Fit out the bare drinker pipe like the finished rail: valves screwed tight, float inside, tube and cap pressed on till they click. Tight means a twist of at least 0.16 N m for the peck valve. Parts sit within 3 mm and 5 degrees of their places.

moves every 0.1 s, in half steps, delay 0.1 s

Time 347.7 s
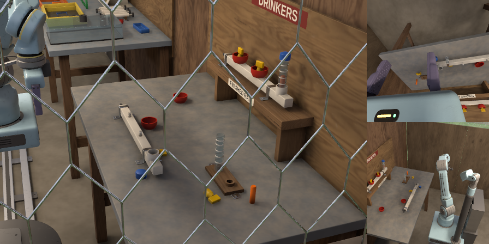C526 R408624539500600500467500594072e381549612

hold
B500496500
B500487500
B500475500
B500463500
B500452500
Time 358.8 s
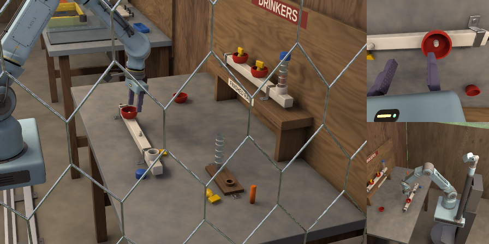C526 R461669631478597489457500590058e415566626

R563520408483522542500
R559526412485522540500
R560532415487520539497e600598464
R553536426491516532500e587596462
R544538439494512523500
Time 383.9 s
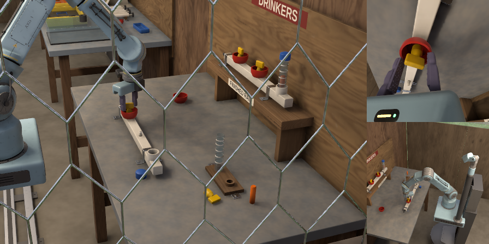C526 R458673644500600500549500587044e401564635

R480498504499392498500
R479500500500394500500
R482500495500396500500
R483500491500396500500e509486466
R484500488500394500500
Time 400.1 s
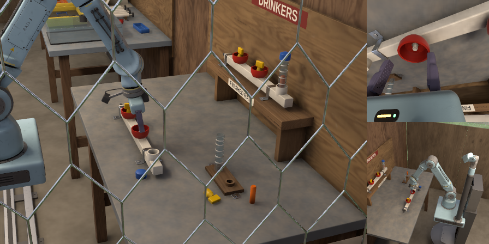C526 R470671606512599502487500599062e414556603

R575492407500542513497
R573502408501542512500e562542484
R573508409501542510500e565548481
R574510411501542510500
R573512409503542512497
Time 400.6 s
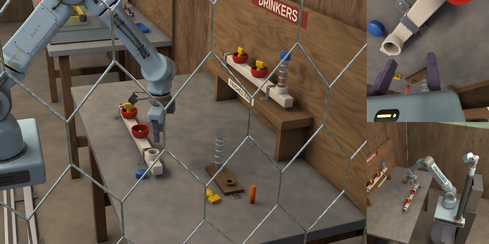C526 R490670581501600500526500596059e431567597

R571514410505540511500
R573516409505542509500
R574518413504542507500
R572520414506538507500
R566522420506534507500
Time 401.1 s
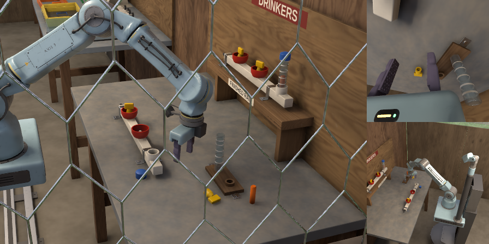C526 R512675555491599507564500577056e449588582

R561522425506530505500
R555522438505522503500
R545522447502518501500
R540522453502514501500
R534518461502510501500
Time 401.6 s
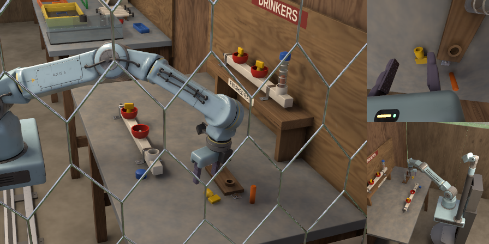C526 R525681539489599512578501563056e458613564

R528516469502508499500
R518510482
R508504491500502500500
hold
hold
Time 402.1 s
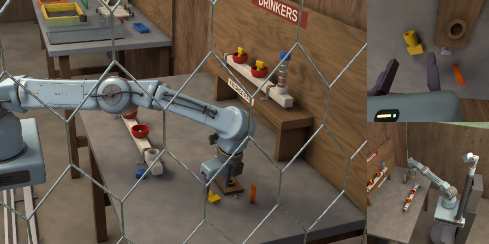C526 R530684533489598514581501559056e459627555

hold
hold
R494518500500498500490
R487536498500496500488
R487538498
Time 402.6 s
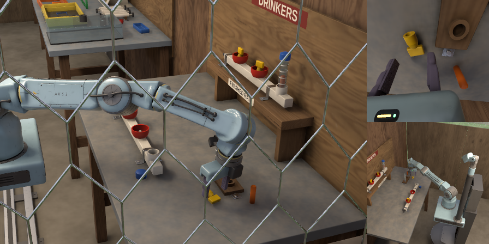C526 R528688533489598514580501560047e459625557

R493530496
R495518497
R498510499
hold
R499502498
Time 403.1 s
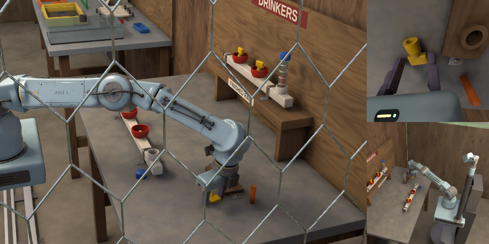C526 R527692533489598514580501560044e459624557

R499500498500500500483
hold
hold
hold
R500500500500500500493
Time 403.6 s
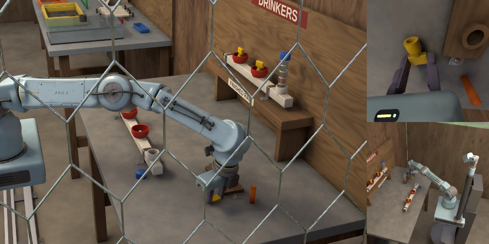C526 R527692532489598514580501560031e459624557

hold
hold
hold
R490482507
R477464515500496500500
R465464529500490500500
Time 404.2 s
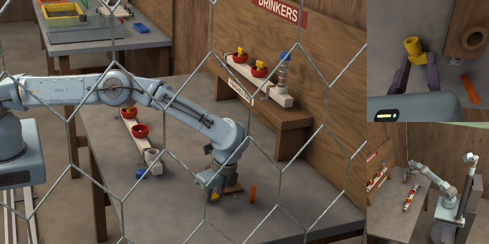C526 R525688534489598514579500561031e458617560

R454478541500486500500e487416560
R446482549500484500500e484420565
R439484562500472500500
R433492578501456502500
R441494590499436502500
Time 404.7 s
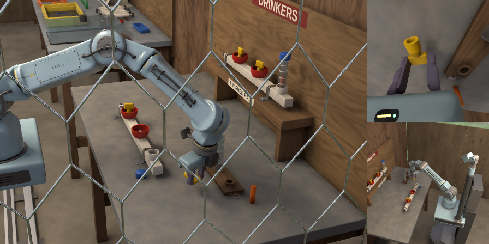C526 R510684549487598511563499578031e452594577

R458498590498418501500
R473500579500408500500
R484502567501406502500
R486504558500404500500
R483510549498406501500
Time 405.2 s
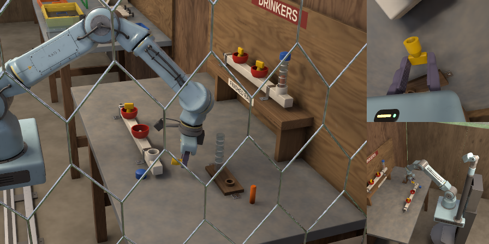C526 R501684571483599495473500596031e446585588

R480512537498406501500
R477516528500412500500
R478514517500426500500
R482512510500442500500
R491516505500468500500
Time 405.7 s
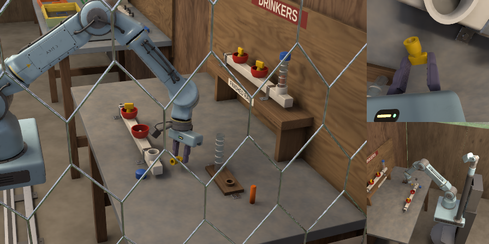C526 R496688577490598486419500559031e443580590

R498518501500490500500
R500518500
R499514498e506508507
R500510500
R500506500
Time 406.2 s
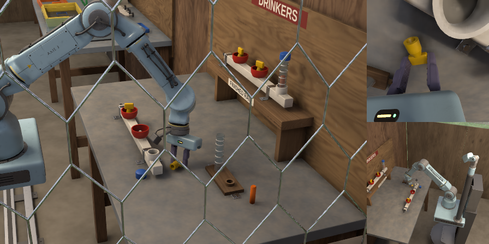C526 R496692577490598485416500555031e444582591

R500502500
hold
hold
R500502500500500500510
R500502500500500500505
R500500500
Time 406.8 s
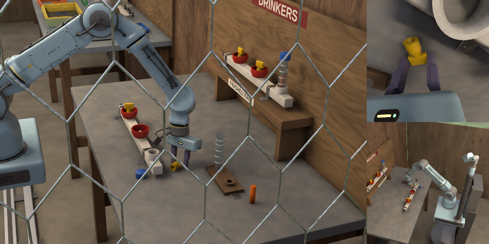C526 R496692577490598485416500555038e445582591

hold
R498498501500500500508
R493498504
R491496505497500503500
R495498504484500511500
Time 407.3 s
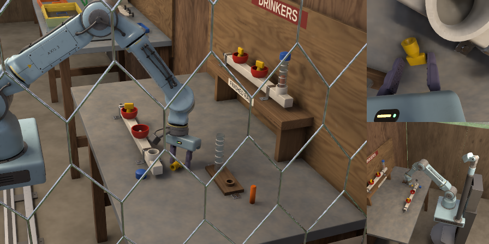C526 R495692577489598484416500555044e444581592

R498498501470500519500
R499498496454500528500
R498496492444500535500
R498496494440500538500
R499496496444500535500
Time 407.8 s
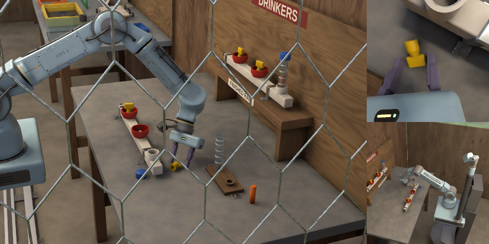C526 R494691576462573443416500555044e449598611

R499496498456500528500
R498498501472500519500
R498500499488500508500
hold
hold
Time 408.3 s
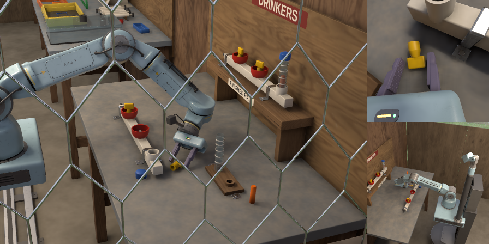C526 R494690576455558432416500555044e451611619

hold
R505502496
R509504495
R507504496
R503502497
hold
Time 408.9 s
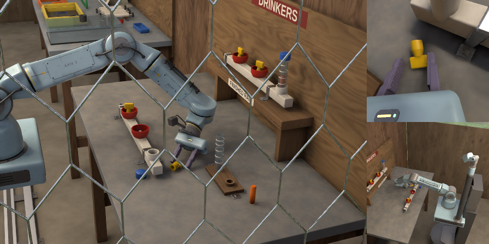C526 R495691575455558432416500555044e452612618

hold
R501500502500500500483
hold
R500500500
hold
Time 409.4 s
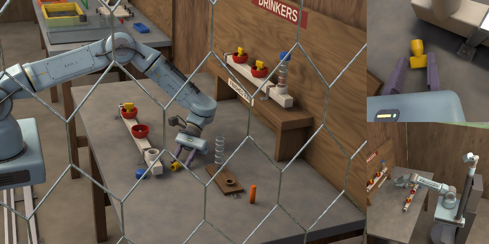C526 R495691575455558432416500555031e452613618

R500500500500500500493
hold
hold
hold
R499476502502500499500
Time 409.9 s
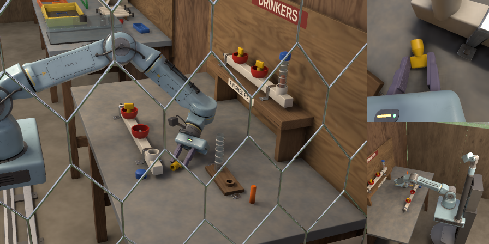C526 R495691576455558432416500555031e452613618

R493454506507498496500
R484444517523492485500e461406503
R475442528539488478500e443374492
R467442535546488474500
R463450538552486472500
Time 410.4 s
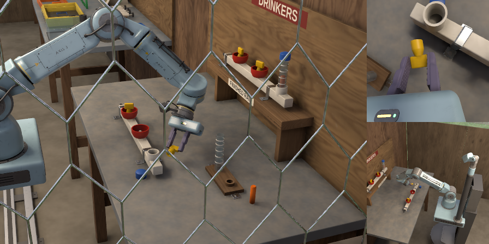C526 R489675582473583450412500547031e440586615

R461456539558486470500
R459462537562484471500
R456466536565482472500
R461472530560486476500
R468478524551488483500
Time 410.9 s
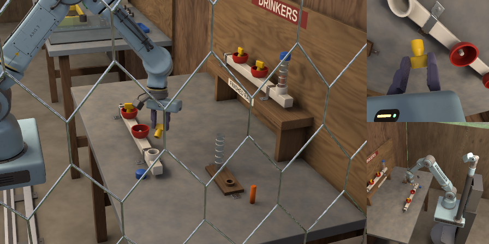C526 R479666591499600497406501535031e420558592

R471484523548488486500
R472486519546488486500
R475490516543488489500
R476492518543490489500
R473496521543490491500
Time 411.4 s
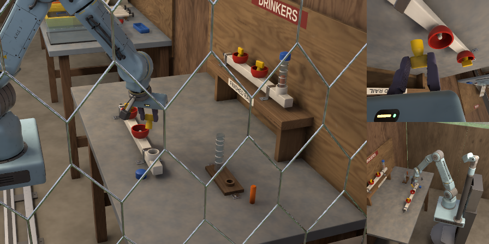C526 R471662597511590542403500524031e413553569

R469502522545488491500
R471506523543488491500
R475508522536492494500e514534421
R480510518526494496500
R489508512516496499500
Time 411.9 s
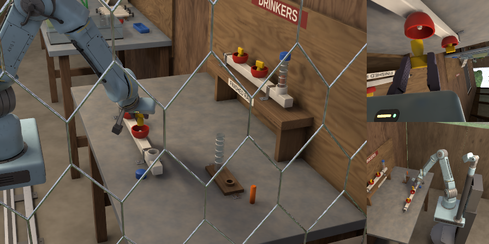C526 R464664603512573567401500517031e415559548

R497504503
hold
R500500500
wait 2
R504512505502500499500
R507524508
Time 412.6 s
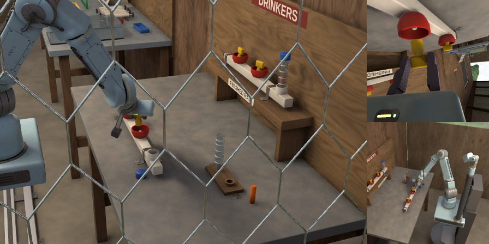C526 R464665604512571570401500516031e416562545

R506526507
R502522506
R501516502500500500500
R500512500
R500510500
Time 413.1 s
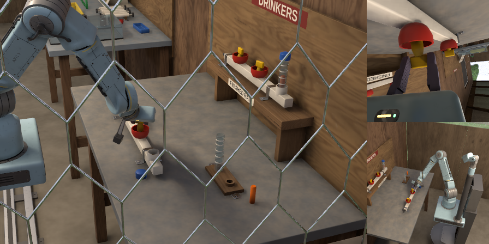C526 R464671605511571570401500516031e421567542

R500510500
R500508500
R500506500
hold
hold
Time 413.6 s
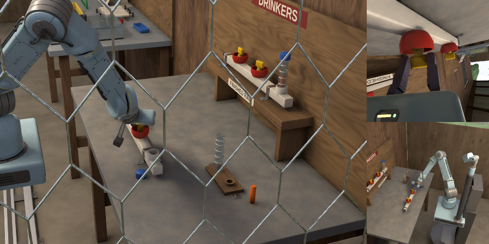C526 R464672605511571570401499516031e422568541

R500502500500500500514
R500500500500498500500
R493498498496490501500
R489496497490480501500
R490498495481464499500
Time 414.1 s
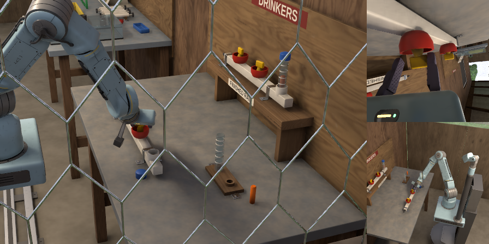C526 R463672604506573568400499509045e422566545

R495500491475452499500
R499500490470442496500
R500500487466434491500
R504502486464430486500
R508500485468428482500
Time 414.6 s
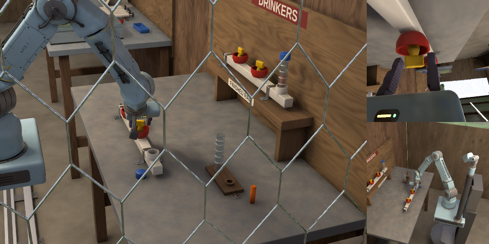C526 R462672601480589540411500454045e425562564

R511500486470426477500
R512500490473424473500
R512500492476428469500e483484549
R513500494483432470500e480482539
R512498499488442474500
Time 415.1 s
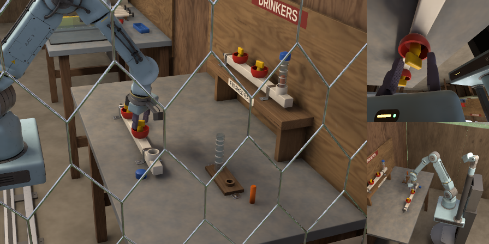C526 R465672599487599507456501410045e422558577

R510498499492458479500
R506500500496474487500
R502500499498488494500
hold
hold
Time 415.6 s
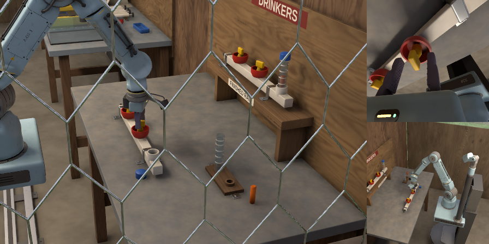C526 R467672598500600500484500401045e420556579

R502502514502500499485
R506504527502498499475
R505502524
R501500512500500500473
hold
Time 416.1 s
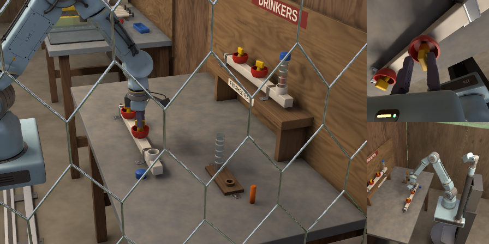C526 R468673603500600500485500401016e421557581

hold
hold
R500500500500504500500
R500500500500522500500
R498502501500544500500
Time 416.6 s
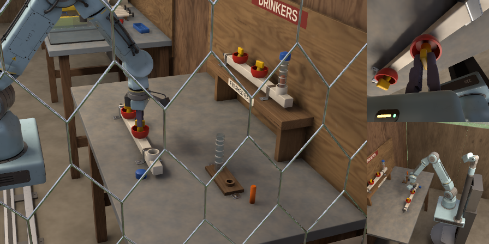C526 R468673603500600500477500403009e421557581

R498502501500572500500
R496502501500592500500
R497502503502600499500
R497502503502602499500
R497502503502604499500
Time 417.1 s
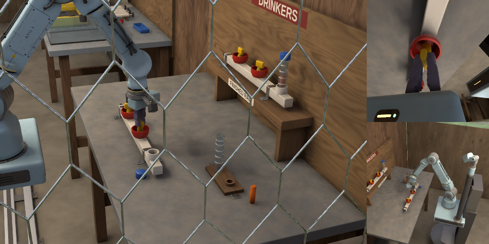C526 R467673603500600500417500444009e419556589

R499502504502602499500
R499502504502602499500e491502540
R499502504502602499500
R501502504502602499500
R501502504502604499500
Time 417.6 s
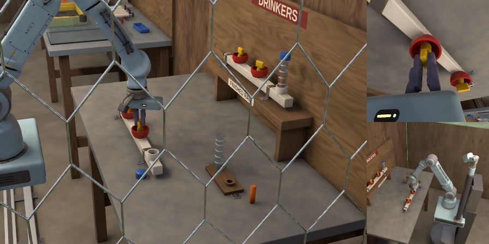C526 R467673604500600499407500537009e416556600

R502502501502604499500
R502502501502602499500
R502502499502602499500e495508541
R504504499502604499500
R504504499500602500500
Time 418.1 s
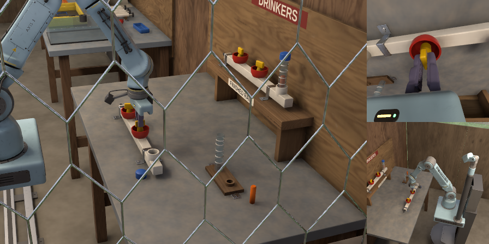C526 R468672605500600500490500599008e415558611

R503504497500604500500
R503504497500602500500
R503504495500602500500
R503504495500604500500
R502504493500604500500e499530552
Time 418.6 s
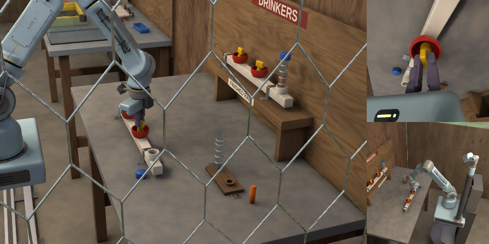C526 R469672605500600500571500571008e413563622

R502506493501604502500
R502506493499604502500
R500506494499604502500
R500506492500604500500
R498506492500602500500
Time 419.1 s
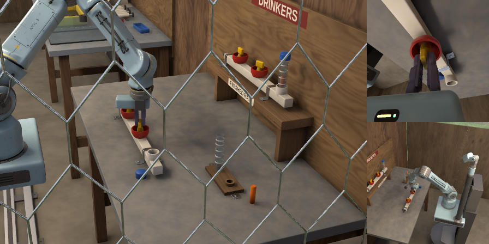C526 R469672604500600500598500480009e412571636

R498506494499602502500
R496506495499604502500
R496506495498604501500
R495508497498604501500
R495508497499600502500
